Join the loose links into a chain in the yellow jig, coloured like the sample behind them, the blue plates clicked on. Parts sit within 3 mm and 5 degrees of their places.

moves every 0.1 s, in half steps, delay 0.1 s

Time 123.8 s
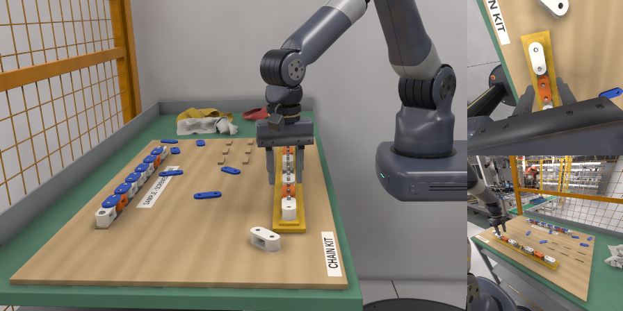C517 R521587480501600500400501495045e576476522

R476498432500462502500
R476498432500462502500
R478498433500462500500
R477498435498462500500
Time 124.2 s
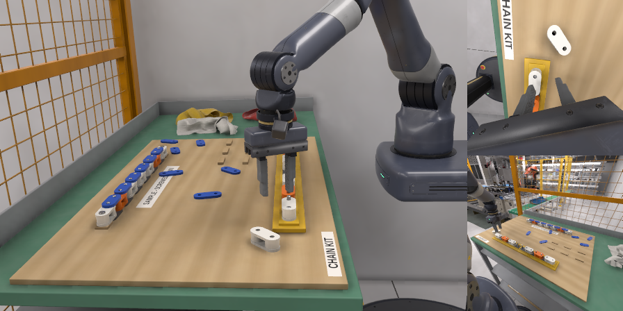C517 R516586465500600501406500467042e572483513

R477500435498464500500
R479506439500466500500
R482516444500470502500
R487528463498480502500
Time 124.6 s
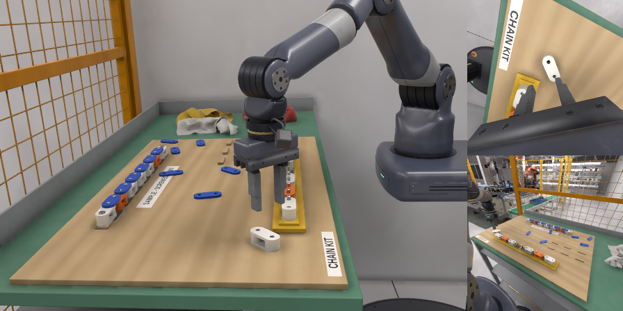C517 R511588450501600501418501443042e567493505

R493532482498490500500
R499522496500496500500
hold
hold
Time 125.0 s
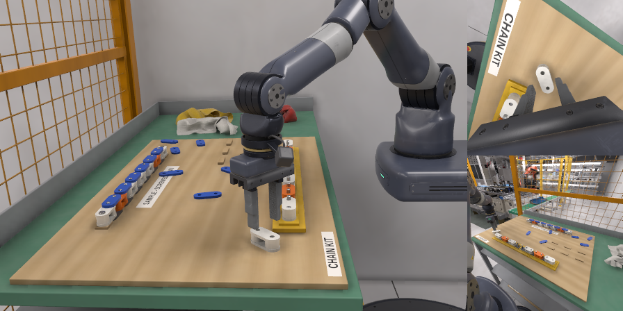C517 R509593447500600501422501437042e565499501

hold
R502520502
R500540500
R500548500
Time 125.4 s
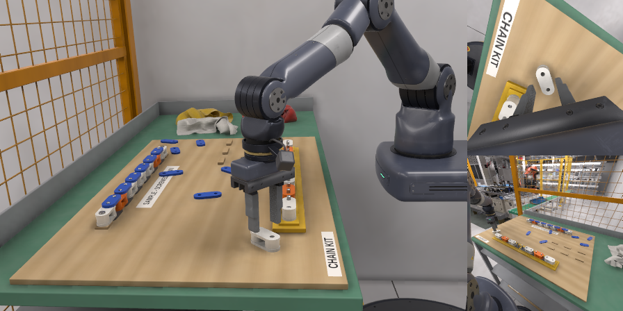C517 R509596447500600501422501437042e564500501

R500538500
R502522502
hold
hold
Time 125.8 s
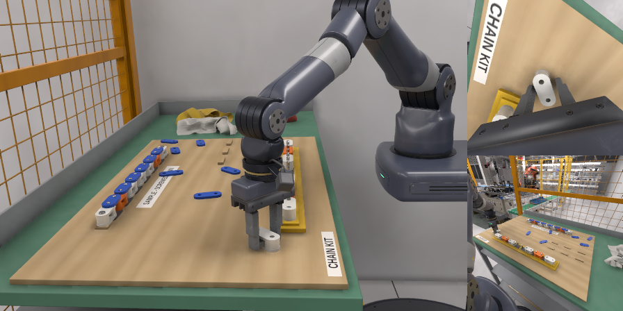C517 R509603447500600501422501437042e563504499

R502498502500500500460
R502498500500500500460
R502498500500500500461
hold
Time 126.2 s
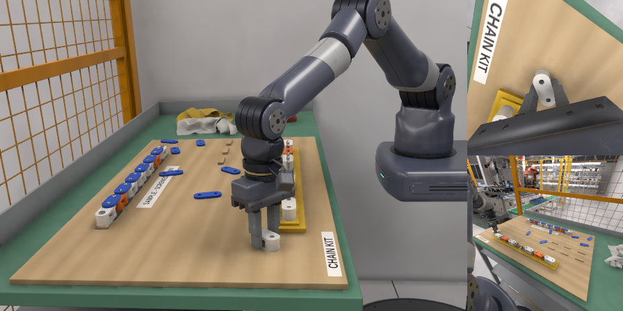C517 R509603446500600501422501437028e563504499

hold
hold
R502478502
R502456502
R501434504
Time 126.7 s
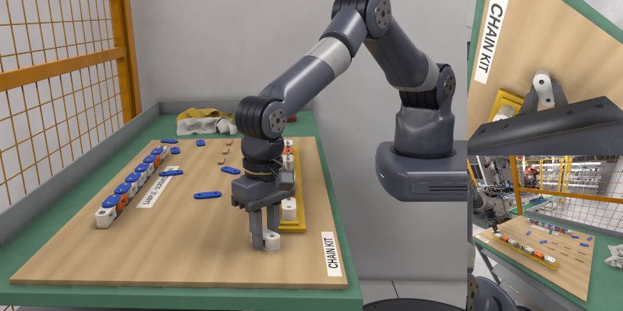C517 R509602446501600501422501437027e563503499

R504424511500502500500
R511436541500510500500
R519460575500520500500
R523480596500526500500
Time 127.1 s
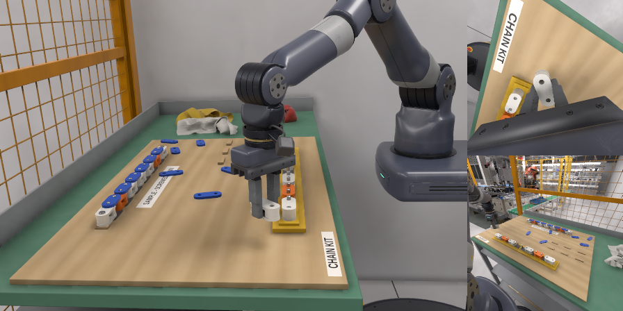C517 R510588450500600501420501440027e566495504

R526492602500530500500
R525498604500530500500
R525498604500528500500
R527498605502528498500
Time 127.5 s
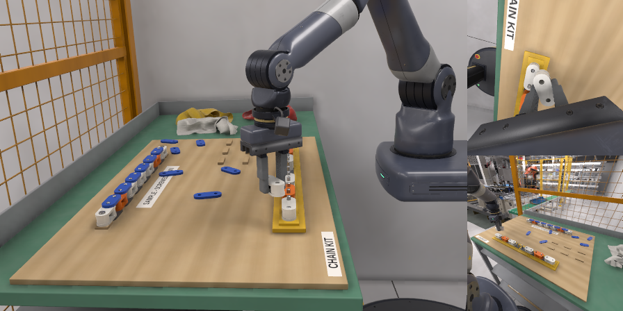C517 R515586471500600500409500458027e572482516

R527498605502530498500
R525500604500530500500
R525498604500530500500
R525498604502530498500
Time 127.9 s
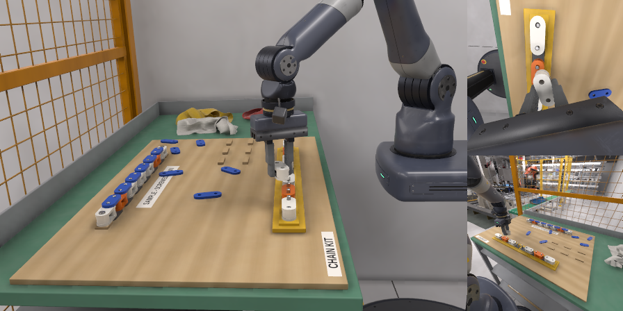C517 R521586497500600500402500482027e579472531

R526500602502528498500
R525502598500526500500
R522502590500524500500
R516508568502520500500
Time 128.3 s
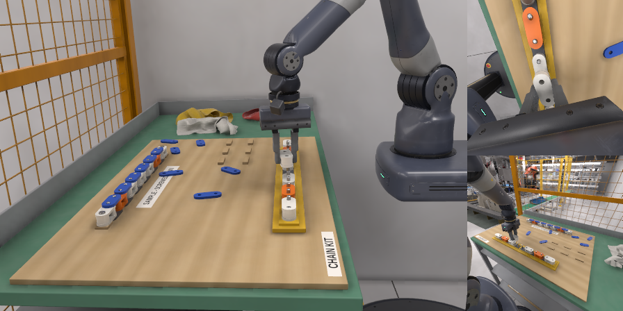C517 R526586516501600500400501501027e583468539

R510512545502512500500
R506508521
R503502507500502500500
hold
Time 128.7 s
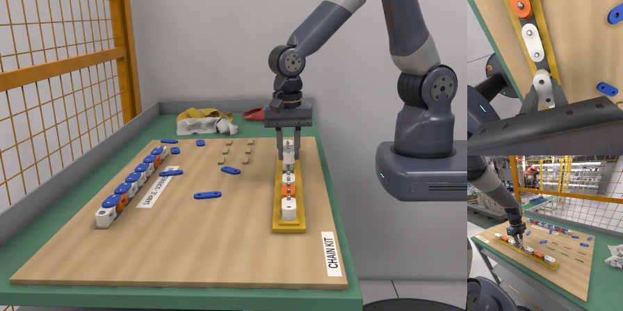C517 R529588526501600500401501511027e584467543

hold
R498508500
R496520499
R498528500
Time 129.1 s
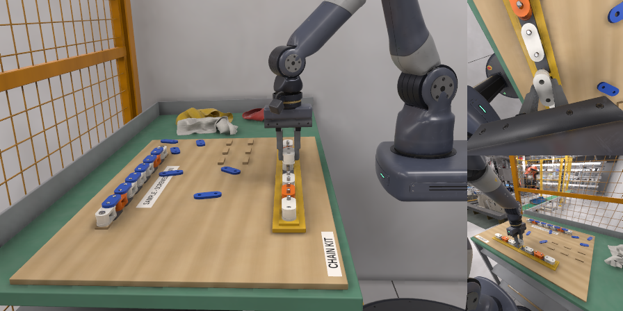C517 R528589526501600500401501511027e583467543

R500532502
R502534502
R502534502
R502520500
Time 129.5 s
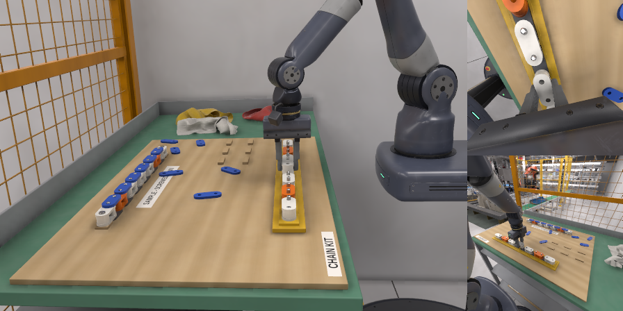C517 R528596526501600500401501511027e578470541

R500506500
hold
hold
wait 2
R502500502500500500514
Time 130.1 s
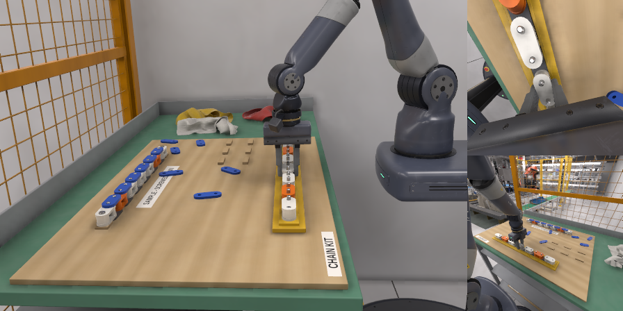C517 R528598526501600500401501511027e576471541

R502500502500500500513
hold
hold
hold
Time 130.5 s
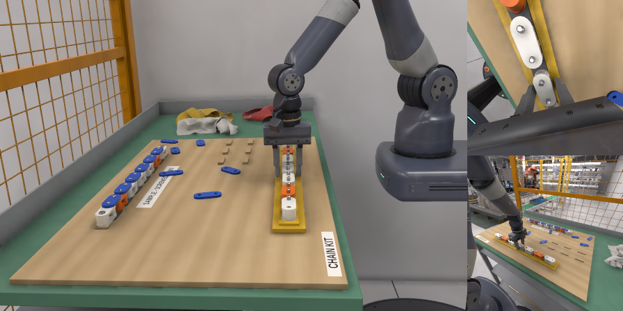C517 R528598526501600500401501511040e576471541

hold
R502484500
R502470500
R502460500
R499458504
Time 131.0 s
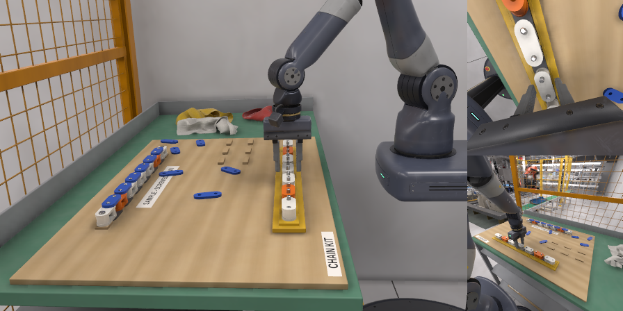C517 R528594526501600500401501511040e578470541

R484458519502498498500
R466466539504496499505
R446478559506494499500
R431490575508492499500
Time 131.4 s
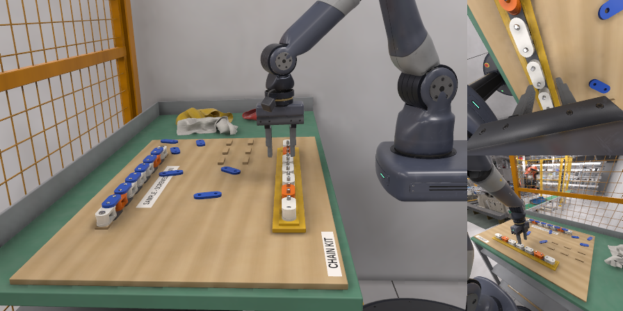C517 R523586531501600502400501509045e582468544

R424496582510490500497
R424498582512490500500
R424498584512490502500
R424498582510492502500
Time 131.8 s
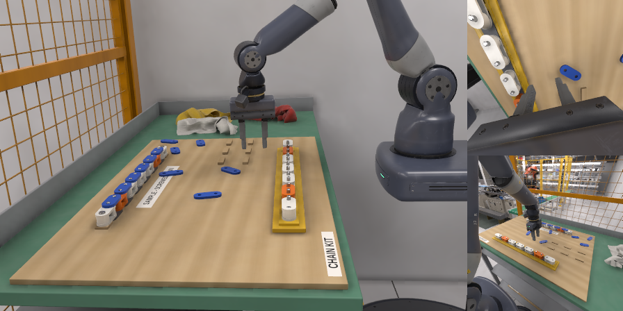C517 R506586549502600510400502502042e572472549

R422498583510492502500
R422498583510490502500
R424498582510490502500
R424498582512490502500
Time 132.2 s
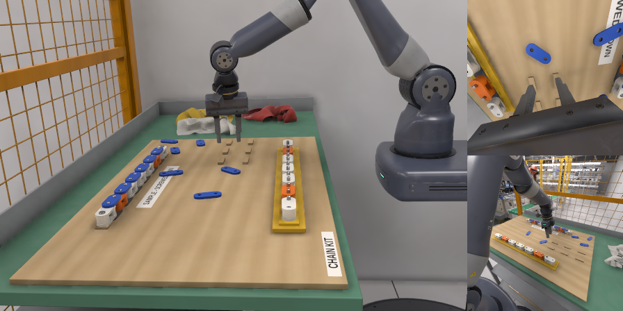C517 R489585567500599516400501495042e562480554

R424498582512492502500
R422498581510492502500
R422498581510490502500
R424498582511490504500
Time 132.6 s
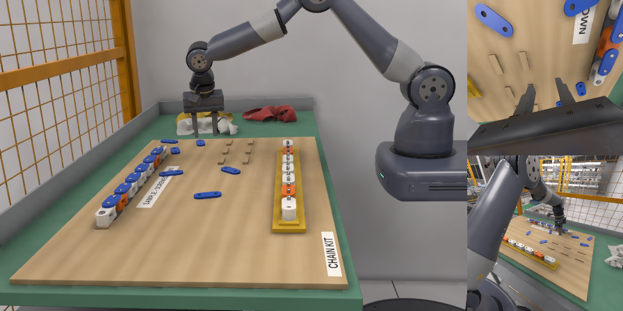C517 R472585584499597523401501489042e551490561

R424498582511490504500
R424498580509490504500
R427504574509492504500
R437514564509492504500
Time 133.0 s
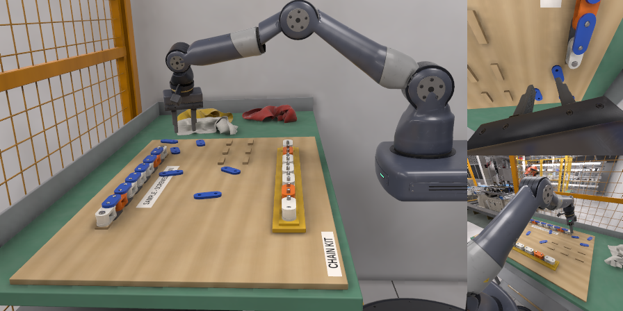C517 R455586602495595530402501481042e541506568

R459524543
R478528522
R490518508502498502500
R500506502
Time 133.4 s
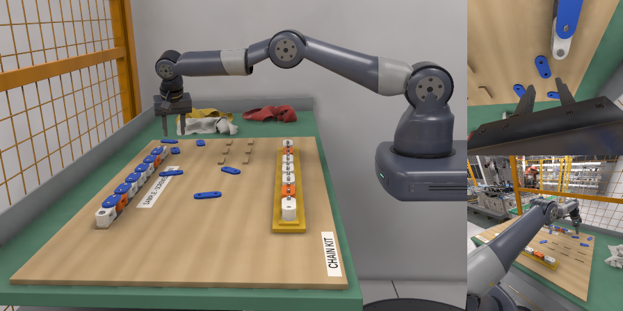C517 R447591610493594533402501478042e534524573

hold
hold
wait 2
R502498498
hold
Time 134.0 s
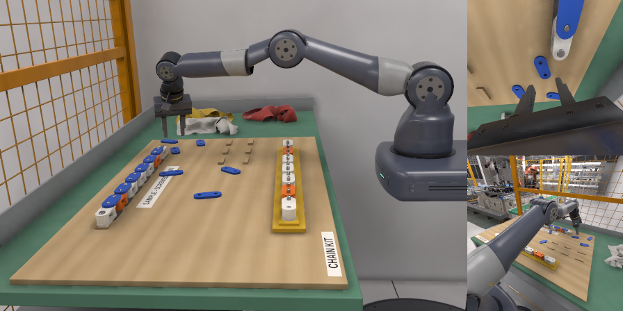C517 R447591610492594533403500478042e534524573

R500498498
hold
R502498498
hold
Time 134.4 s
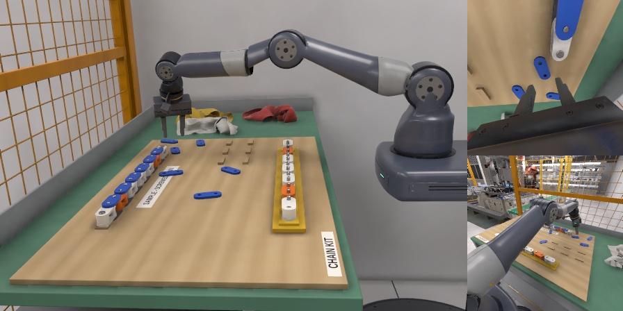C517 R447591610492594533403500478042e534524572

R502504500
R502518500
R500534500
R500544500
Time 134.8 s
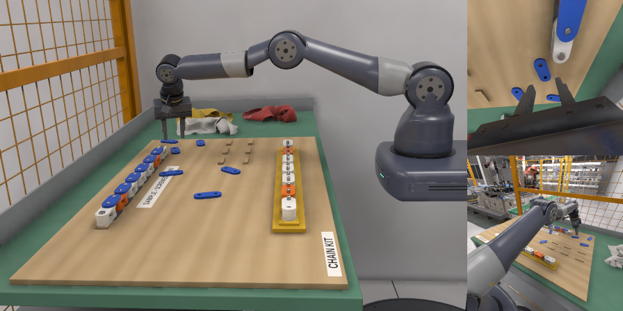C517 R447595610492594533402500478042e534526572

R500542500500498500500
R502530500
R502520500
hold
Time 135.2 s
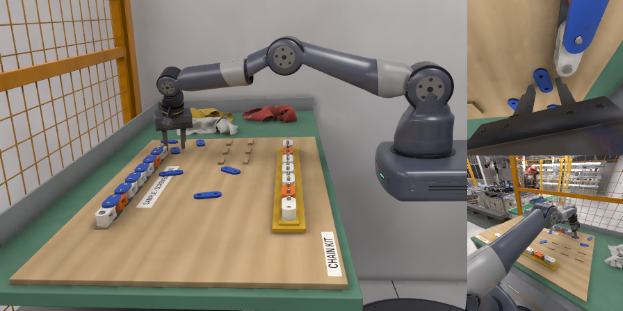C517 R447602610492594533403500477042e533529573

R502500500
R502498500500500500460
R502498500500500500460
R502498500500500500461
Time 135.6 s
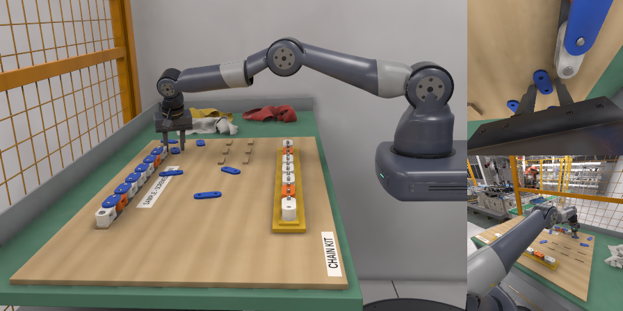C517 R447603610492594533403500477034e533529573

hold
hold
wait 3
R502466500
R504434499
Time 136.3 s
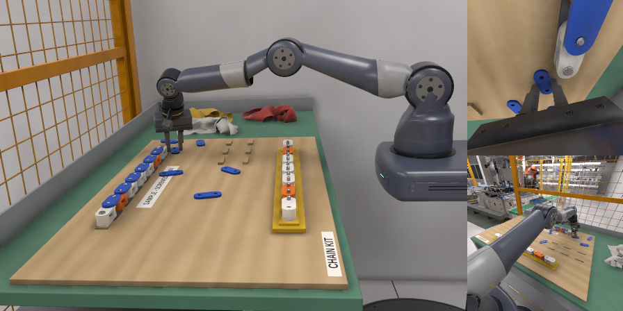C517 R447603610492594533403500477027e533530573

R515418495500502500500
R532426490500504500500
R555450480500506500500
R575474469500508500500
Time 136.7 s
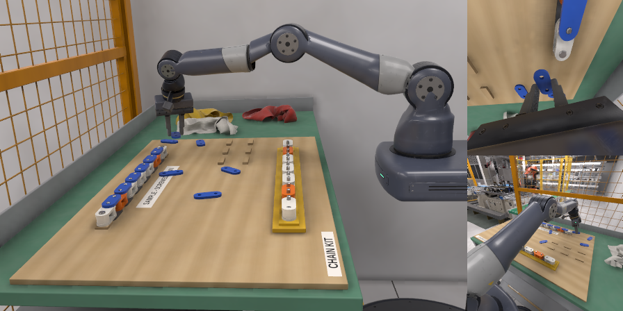C517 R450588609493594534402500478027e536518572

R592490462500510500500
R603496458500512500500
R607500459498512498500
R610500457498512498500
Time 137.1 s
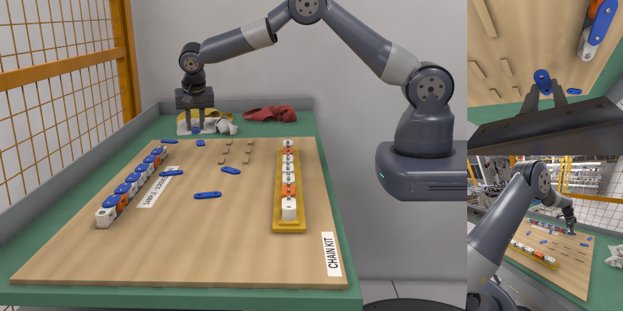C517 R468585601494594535401499485027e548495567

R610500457498512498500
R610500457500512498500
R607500459500514498500
R608500457498514498500
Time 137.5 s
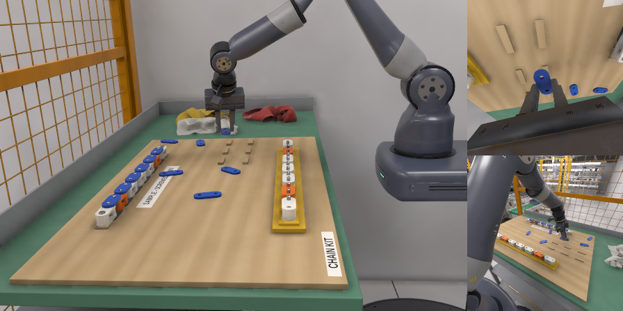C517 R491585592498594535400500494027e562480562

R610500457498512500500
R608500457500512500500
R605502458500512498500
R599504461498512498500
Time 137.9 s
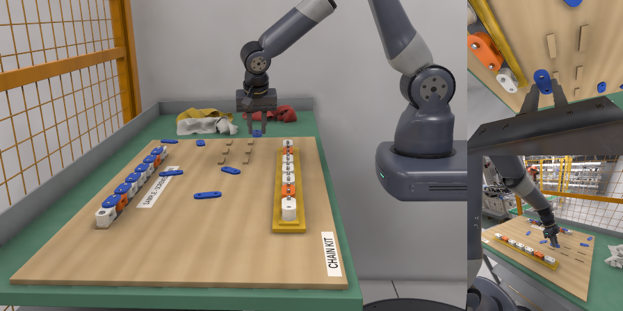C517 R514585582501594535400499504027e575471557

R581508468498510498500
R559512476
R533510488500504500500
hold
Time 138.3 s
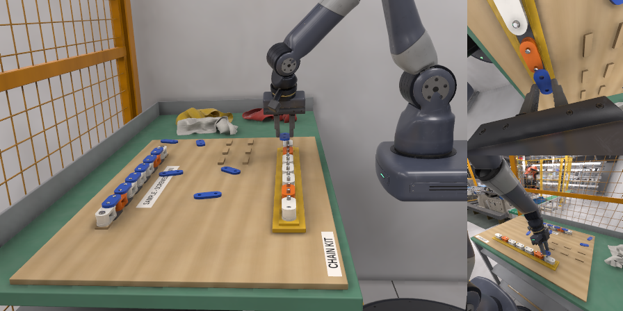C517 R532586575504594534401500510027e584466554

R502500500
hold
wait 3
R500500502
hold
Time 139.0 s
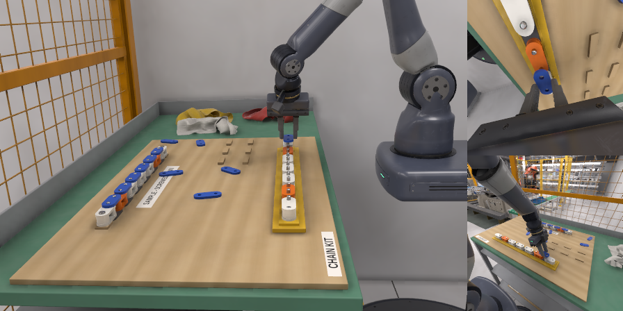C517 R533587574504594534401500511027e585466554

hold
R502502500
R500510500
R498518500498498498500
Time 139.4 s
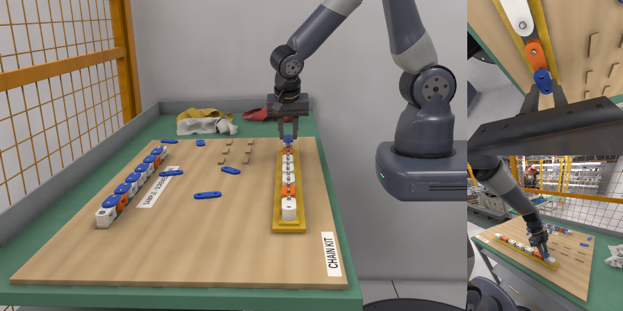C517 R533587574504594534401500511027e585466554

R498518500
R500516500500500500500
R502514500
R502514500
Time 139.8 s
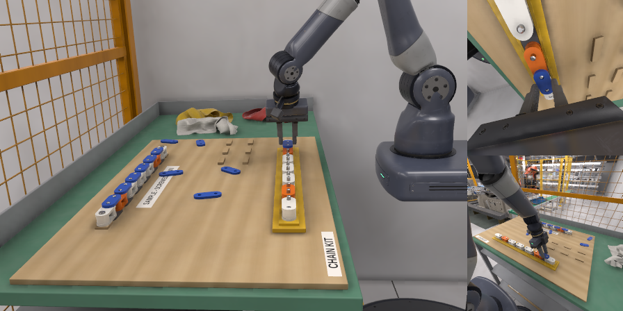C517 R533591574505594534401501511027e581468554

hold
R500510502
hold
hold
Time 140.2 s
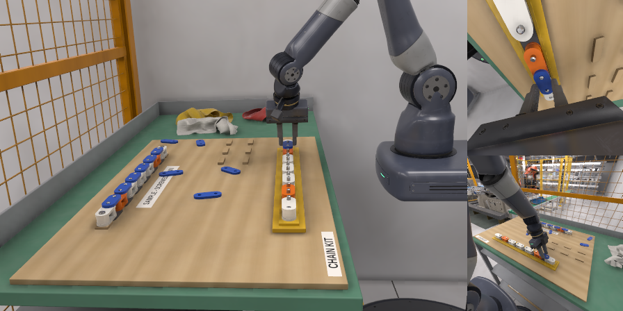C517 R533592574505594534401501511027e580468554

R502506502500500500514
R502502502
hold
hold
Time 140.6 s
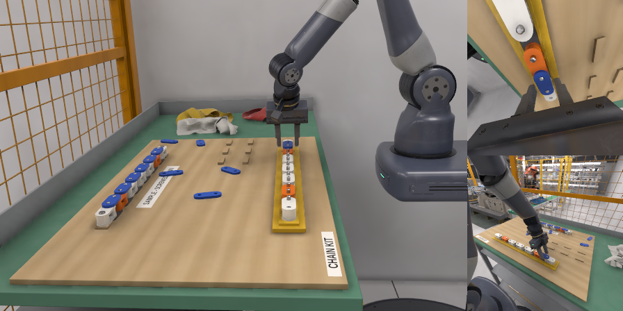C517 R533592574505594534401501511041e580468554

hold
R500480500
R498464502
R483466517496498501500
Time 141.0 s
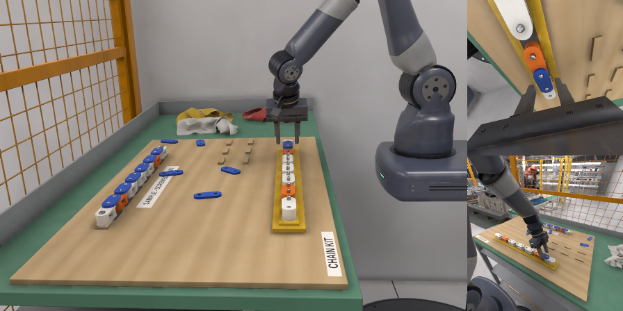C517 R533589574505594534401501511041e581467554

R461480534494496501504
R440490552492492501500
R428496560490492500500
R421498567487492502497
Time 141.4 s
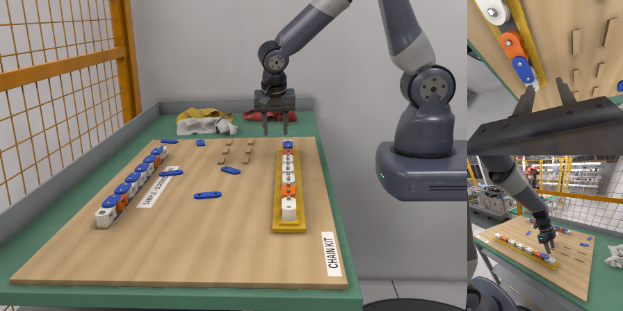C517 R523585582503596529400501507045e581468557

R418498568487492502500
R418500568487490502500
R419500566487490502500
R416498568487492502500
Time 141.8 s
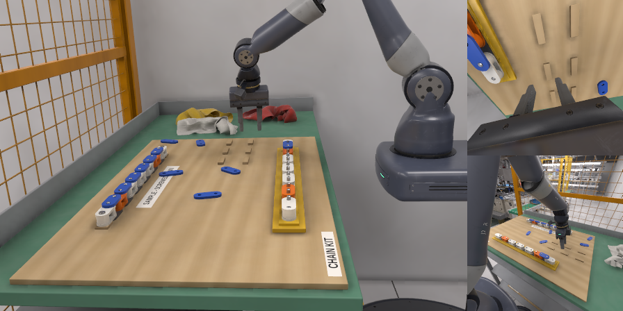C517 R502586599501598519400501499042e568477569

R418498568488492500500
R420500569490490500500
R418500568489490502500
R419498566487492502500
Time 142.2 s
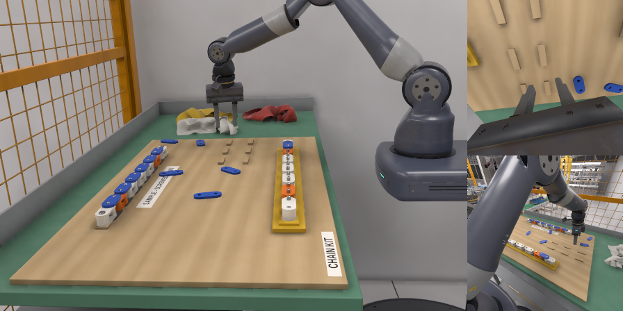C517 R487586612500599511400501493042e559487577

R421500567488492500500
R430508558490492500500
R443514546492494501500
R459522533
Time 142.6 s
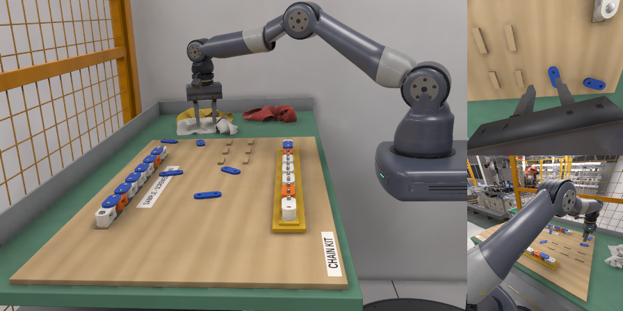C517 R469588626501600501401501487042e544514590

R481532517498498502500
R493526505
R498510502
hold
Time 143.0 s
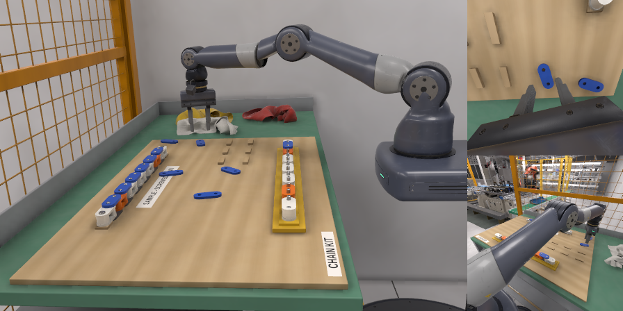C517 R466593629500600500401500486042e542522592

R502500498
hold
hold
R500512498
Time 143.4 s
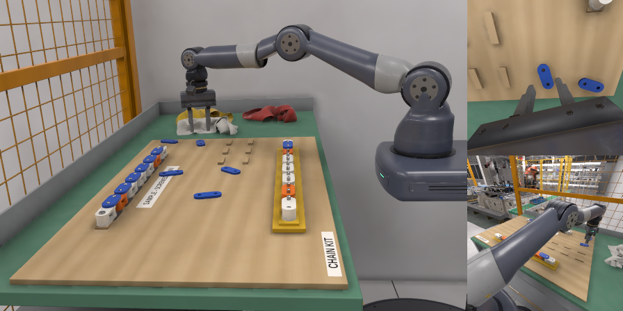C517 R466593629500600500401500486042e542522592

R500534498
R500548498
R500544500
R500530500
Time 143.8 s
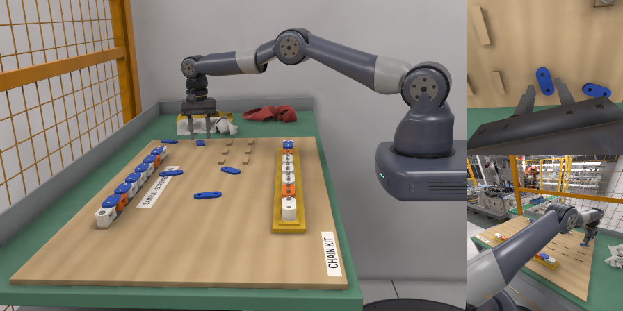C517 R466601628500600500401500486042e541524592

R500514498
hold
R502498498500500500460
R502498500500500500460
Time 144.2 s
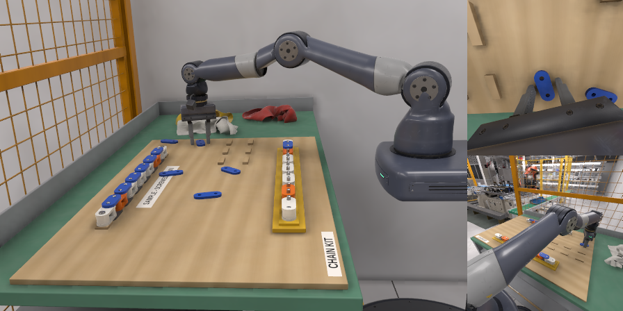C517 R466604628500600500401500486042e540527592

R502498500500500500460
R502498500
hold
hold
hold
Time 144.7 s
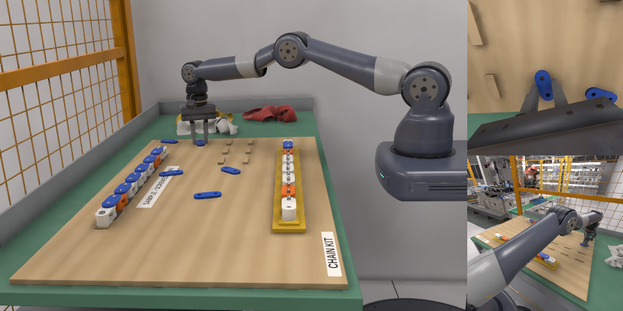C517 R466604628500600500401500486027e540527592

hold
R502498498
hold
R502496498
hold
R502498498
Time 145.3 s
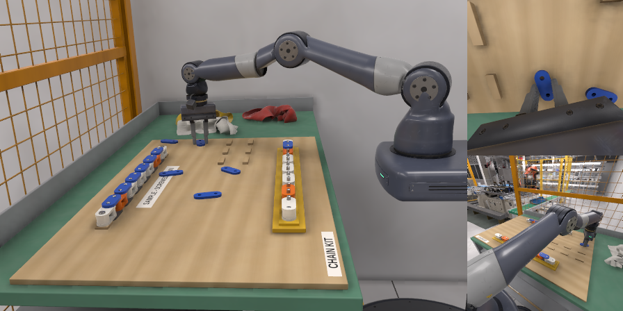C517 R466604628500600500401500486027e540527592

hold
R502484500
R502464500
R504440499
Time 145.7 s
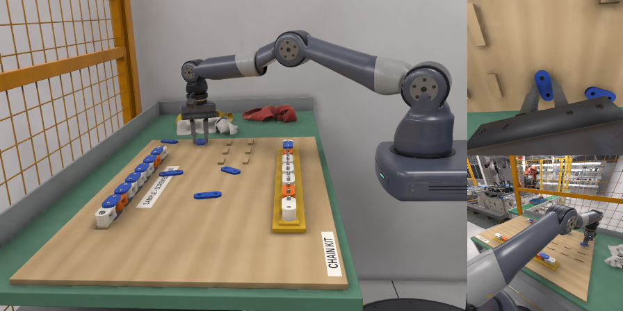C517 R466602628500600500401500486027e540526592

R505422495
R518430481
R539456456500504500500
R556474439500506500500
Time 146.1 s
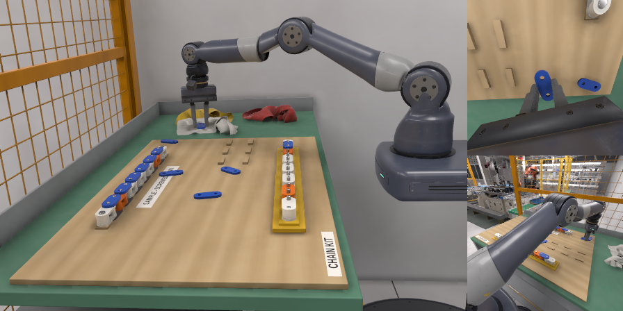C517 R468588625500600500401500486027e543517590

R568484427500508500500
R574494420500508500500
R577498415500508498500
R579500415498508498500
